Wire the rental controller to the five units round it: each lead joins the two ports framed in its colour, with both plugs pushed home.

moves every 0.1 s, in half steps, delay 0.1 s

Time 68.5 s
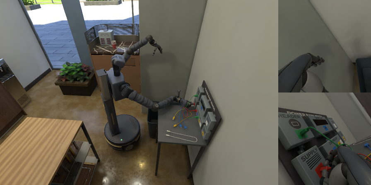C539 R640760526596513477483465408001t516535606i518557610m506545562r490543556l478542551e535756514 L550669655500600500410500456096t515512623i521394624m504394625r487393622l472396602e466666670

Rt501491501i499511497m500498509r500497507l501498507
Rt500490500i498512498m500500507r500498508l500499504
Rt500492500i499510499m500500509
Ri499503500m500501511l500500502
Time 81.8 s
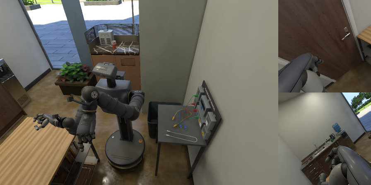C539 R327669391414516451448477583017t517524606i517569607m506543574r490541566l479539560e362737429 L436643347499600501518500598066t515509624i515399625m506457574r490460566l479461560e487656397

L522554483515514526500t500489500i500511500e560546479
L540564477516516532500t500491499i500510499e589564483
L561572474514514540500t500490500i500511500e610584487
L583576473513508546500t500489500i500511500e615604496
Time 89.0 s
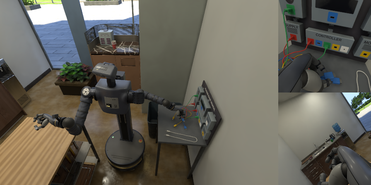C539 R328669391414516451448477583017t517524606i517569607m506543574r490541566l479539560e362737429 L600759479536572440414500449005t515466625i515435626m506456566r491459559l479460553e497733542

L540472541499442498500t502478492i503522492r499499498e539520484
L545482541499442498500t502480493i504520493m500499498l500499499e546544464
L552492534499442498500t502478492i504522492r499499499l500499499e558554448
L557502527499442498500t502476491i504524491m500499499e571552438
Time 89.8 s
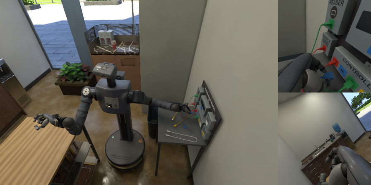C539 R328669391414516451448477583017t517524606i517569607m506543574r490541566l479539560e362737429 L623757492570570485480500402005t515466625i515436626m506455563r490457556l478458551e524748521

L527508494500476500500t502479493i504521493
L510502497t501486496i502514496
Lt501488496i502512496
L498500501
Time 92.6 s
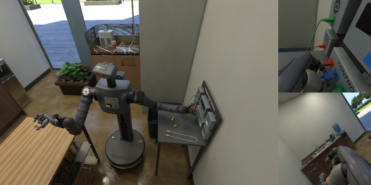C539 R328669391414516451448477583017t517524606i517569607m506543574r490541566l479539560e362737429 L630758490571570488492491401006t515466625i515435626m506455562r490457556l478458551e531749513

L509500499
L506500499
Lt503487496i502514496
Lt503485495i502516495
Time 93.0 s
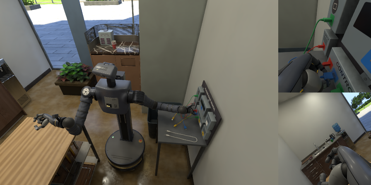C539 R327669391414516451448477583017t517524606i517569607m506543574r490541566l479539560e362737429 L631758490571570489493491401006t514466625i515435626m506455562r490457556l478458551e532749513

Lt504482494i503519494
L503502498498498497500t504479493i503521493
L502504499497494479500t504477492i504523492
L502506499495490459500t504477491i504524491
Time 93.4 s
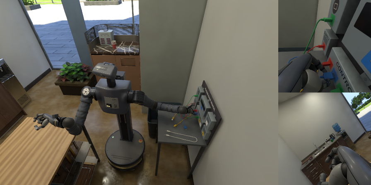C539 R328669391414516451448477583017t517524606i517569607m506543574r490541566l479539560e362737429 L631758490575565489494490401005t513465624i515435626m506455562r490457556l478458551e530751512

L499508498494490446500t504477491e446530494
L499508498492490438500e444530491
L502508499491492441500e452528484
L501506497492494447500e466524481
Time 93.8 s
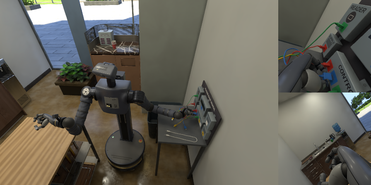C539 R328669391414516451448477583017t517524606i517569607m506543574r490541566l479539560e362737429 L631759490595530493497487401004t510465624i515435626m506455562r490457556l478458551e519757510

L502502496494496466500
hold
hold
hold
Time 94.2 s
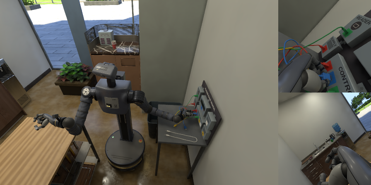C539 R328669391414516451448477583017t517524606i517569607m506543574r490541566l479539560e362737429 L631759490599516495497485401005t512465624i515435626m506455562r490457556l478458551e517759508

hold
hold
hold
Lm499502501
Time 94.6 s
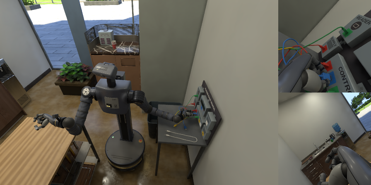C539 R328669391414516451448477583017t517524606i517569607m506543574r490541566l479539560e362737429 L631759490599516495497485401004t512465624i515435626m506456563r490457556l478458551e517759508

Lm499500504
Lm500500504
Lm500500505
Lm500500505
Lm500500505
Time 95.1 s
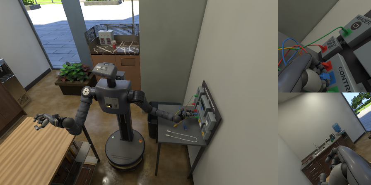C539 R328669391414516451448477583017t517524606i517569607m506543574r490541566l479539560e362737429 L631759490599516494497485401004t512465624i515435626m506457568r490457556l478458551e517759508

Lm500499505
Lm500500504
hold
hold
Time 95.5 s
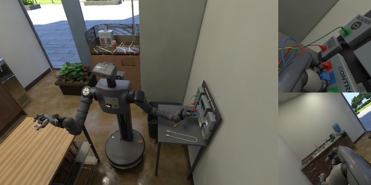C539 R328669391414516451448477583017t517524606i517569607m506543574r490541566l479539560e362737429 L631759490599516494497485401004t512465624i515435626m506457573r490457556l478458551e517759508

L503496498502498499500m500503505
L505494497504496500500
L510494497m500502506
L512496497m500502506
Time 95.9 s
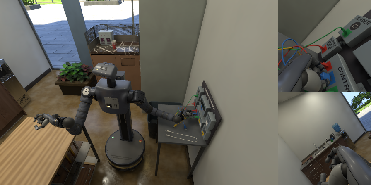C539 R328669391414516451448477583017t517524606i517569607m506543574r490541566l479539560e362737429 L632758490599517497499487401002t511465624i515435626m506460577r490457556l478458551e518759507

Lm500502506
L511498498499500498500m499501507
L511498498
hold
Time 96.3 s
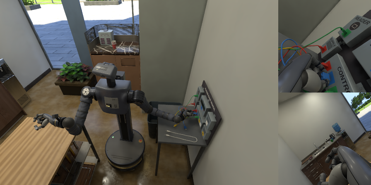C539 R327669391414516451448477583017t517524606i517569607m506543574r490541566l479539560e362737429 L632758490599517497499487401001t511465624i515435626m506463582r490457556l478458551e518759507

hold
L512498497499498498500
L519500496
L523500496
L528500496
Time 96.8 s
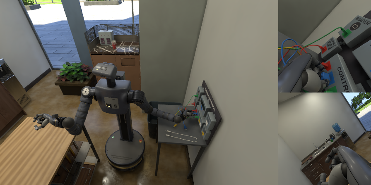C539 R327669391414517451448477583017t517524606i517569607m506543574r490541566l479539560e362737429 L632758490599517498501486401000t511465624i515435626m506463583r490457556l478458551e519759505

L534502494
L538504494e520500479
Lm500499508
Lm500498509
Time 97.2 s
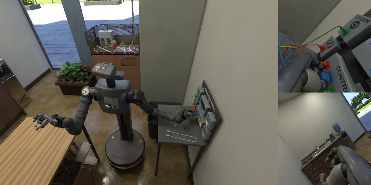C539 R326670391414517451448478583017t517524606i517569607m506543574r490541566l479539560e362737429 L634758490599517499501486401000t510465624i515435626m506463582r490457556l478458551e520760503

Lm500497510
Lm500495511
Lt505498500i501505499m500494497r500503510l501503509
L515502498t505493499i501509498m500493490r500502509l501503508
L502502499t505488497i502515496m500496490r500501504l500501503
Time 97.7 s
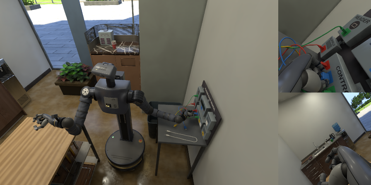C539 R326670391414517451448478583017t517524606i517569607m506543574r490541566l479539560e362737430 L634758489599517499501486401003t511465624i515434626m507461580r490460561l479461556e520760503

L496500500t505485495i503517495r500500497l501500497
L496500500500500500500t505484495m500500497r500500497l501499497
Lm500500497r500500497l501499498
Lt504485495i501515495m500500497r500499497l500499498
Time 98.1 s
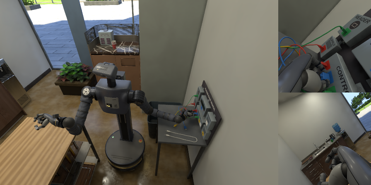C539 R328669391414516451448477583017t517524606i517569607m506543574r490541566l479539560e362737429 L634758490599517498500486401004t512466625i516435626m507458572r490460561l479460555e519760504

Lt504484495i501516495m500500497l500500498
Li502516495m500500497r500499498l500500498
hold
Lt504490497i502512497m499500500r500500501l500500501
L493498500t503501499i500503499m500499503l500501504
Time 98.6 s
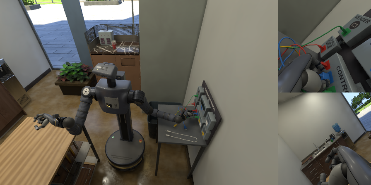C539 R328669391414516451448477583017t517524606i517569607m506543574r490541566l479539560e362737429 L634758490599516498500486401004t512466624i515435626m507458568r490459558l479460552e519760504

L478492499t503508500i500497500m500499504r500501506l500501507
L461484500t503509500i500497499m500500503r500500505
L447478501i500497499m500500502r500500504e463504517
L444476503t500503500m500500502r500500502e463502519
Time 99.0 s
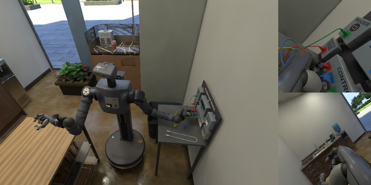C539 R328669391414516451448477583017t517524606i517569607m506543574r490541566l479539560e362737429 L628756490599516498500486401014t515474624i515432625m506457572r490459563l478461559e513761505

L464484502i500499500r500500502
L487496501i500501500m500499502
Lr500500501
hold
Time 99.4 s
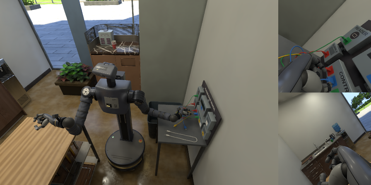C539 R328669391414516451448477583017t517524606i517569607m506543574r490541566l479539560e362737429 L622754490599516498500486401016t515475624i515431625m507457574r490459565l478461559e510761507

L500496500500502500500t500505500i500495500
L497484502500516504500i500494500
L494470501502534508500e481470567
L493456500504552511500t500502500e480444602
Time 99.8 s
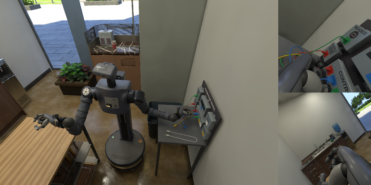C539 R328669391414516451448477583017t517524606i517569607m506543574r490541566l479539560e362737429 L621752489598519490493486401023t515479624i515427625m507456575r490459566l478461559e508758513

L494446497506562515500e485416622
L494440490509568516500e493388629
L494442482511570515500e501364622
L485456478511570512500e498354605
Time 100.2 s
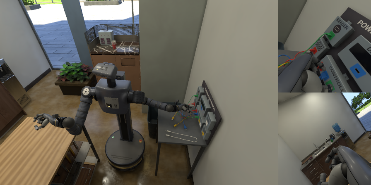C539 R328669391414516451448477583017t517524606i517569607m506543574r490541566l479539560e362737429 L619741486582529450451489413024t515481624i515426625m507456575r490459566l478461559e506736539

L475472477513566511500e486384573
L470490480512560509500e477440536
L470504485510552506500e473480513
L473512490511548503500e480494505
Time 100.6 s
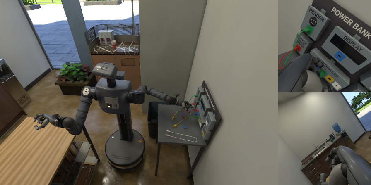C539 R328669391414516451448477583017t517524606i517569607m506543574r490541566l479539560e362737429 L613737480549540423418490443024t515481624i515426625m507456575r490459566l478461559e502721548

L474516492513546502500e488496503
L475522493513546502500e497498502
L475524493510546501500e505498501
L474528492512552500500e513520490
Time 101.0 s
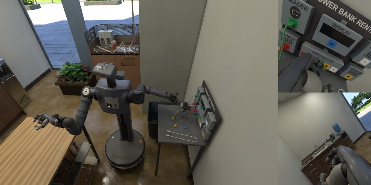C539 R328669391414516451448477583017t517524606i517569607m506543574r490541566l479539560e362737429 L607741479521548415404492472024t515481624i515426625m507456575r490459566l478461559e501721549

L472532491515560498500e521552472
L471536489516566495500e532570456
L471542489515570494500e546570448
L471546489516572491500e558560444
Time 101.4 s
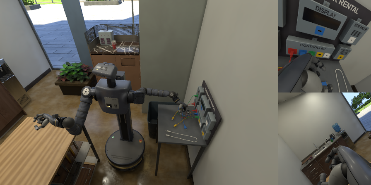C539 R328669391414516451448477583017t517524606i517569607m506543574r490541566l479539560e362737429 L599748477485557419401495515024t515481624i515426625m507456575r490459566l478461559e508733541

L473550490515572489500e564538451
L479552491514570488500e566510466
L484552493511566487500
L488546495509558488500
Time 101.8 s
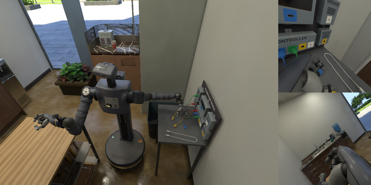C539 R328669391414516451448477583017t517524606i517569607m506543574r490541566l479539560e362737430 L593760476453566442421498561024t515481624i515426625m507456575r490459566l478461559e522738532

L494538497507546489500
L498524497505530493500
L499510498502514496500
hold
